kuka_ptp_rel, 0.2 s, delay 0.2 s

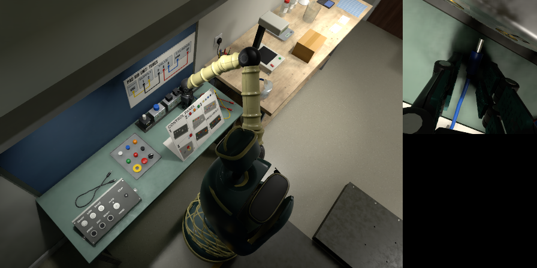R joints 146 30 5 115 -47 -40 18, 653 -362 22, 0 0 -100, 14 -99 0, 30. Torso joints 555. Base. Camera -24 521 1603, 25 -42 -87, -78 -62 8

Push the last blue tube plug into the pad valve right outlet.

; hold
